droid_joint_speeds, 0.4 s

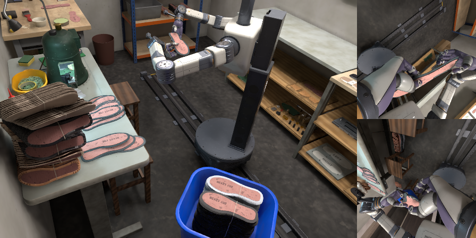R joints 64 40 -55 91 -61 82 -72, 505 -50 923, -42 91 2, 12 7 -99, 47, tips 15 15 124, 21 77 125, 5 77 125, -13 78 122, -27 80 109. L joints 76 56 -81 109 -46 57 -85, 436 50 909, -41 -91 9, -20 18 96, 0, tips 15 -35 124, 22 -50 126, 4 -51 124, -12 -47 122, -28 -49 109. Torso joints 542. Base. Camera -275 1541 1706, 31 -69 -65, -89 -45 6

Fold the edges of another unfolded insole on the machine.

[0.00, 0.01, 0.00, -0.02, 0.01, 0.01, -0.02, 0.51, 0.000, 0.000, 0.000, 0.000, 0.000, 0.000, 0.000, 0.000, 0.000, 0.000, 0.000, 0.000, 0.000, 0.000, 0.000, 0.00, 0.00, 0.00, 0.00, 0.00, 0.00, 0.00, 1.00, 0.000, 0.000, 0.000, 0.000, 0.000, 0.000, 0.000, 0.000, 0.000, 0.000, 0.000, 0.000, 0.000, 0.000, 0.000, 0.000, 0.000, 0.000, 0.000]
